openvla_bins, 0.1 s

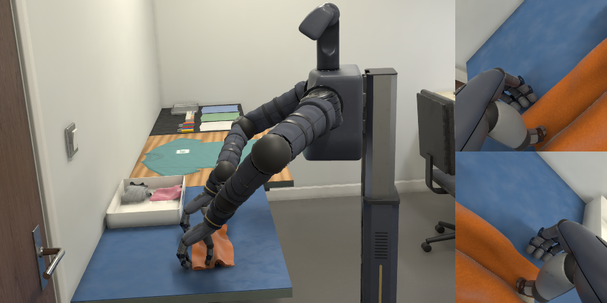R -98 268 1834, 7 96 26, -99 10 -10, 38, tips 15 20 124, 21 73 126, 4 73 125, -12 74 122, -28 76 109. L -87 325 1626, 7 96 26, 99 -4 -11, 38, tips 15 -21 124, 21 -73 125, 4 -73 125, -12 -74 122, -28 -76 109. Base. Camera 748, -6 -96 -26

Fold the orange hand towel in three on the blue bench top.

128 128 128 128 128 128 66 128 134 128 128 121 128 128 122 128 128 122 128 128 122 128 128 128 128 128 128 128 70 128 121 128 128 134 128 128 134 128 128 135 128 128 134 128 128 128 128
